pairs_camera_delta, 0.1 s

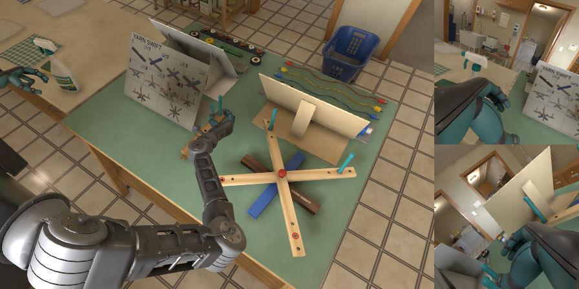R 10 -122 1068, -16 -65 75, 99 -13 9, 33, tips 15 23 124, 23 70 126, 6 70 125, -10 40 66. L -677 -229 1039, 77 36 53, 1 82 -57, 50, tips 15 -14 124, 24 -80 126, 7 -80 125, -10 -40 66. Base. Camera 1751, 0 -57 -82

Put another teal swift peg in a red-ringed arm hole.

R: position x=-18 y=+11 z=+26 rotation rx=+0.0 ry=-0.6 rz=-0.8 thumb thumb_x=-1 thumb_y=+0 thumb_z=+0 index index_x=+0 index_y=+1 index_z=+0 middle middle_x=+0 middle_y=-1 middle_z=+0 ring ring_x=+0 ring_y=+0 ring_z=+0 | L: position x=+0 y=+0 z=+0 thumb thumb_x=+0 thumb_y=+0 thumb_z=+0 index index_x=+0 index_y=+0 index_z=+0 middle middle_x=+0 middle_y=+0 middle_z=+0 ring ring_x=+0 ring_y=+0 ring_z=+0 | base forward=+0 left=+0 turn_left=+0.0
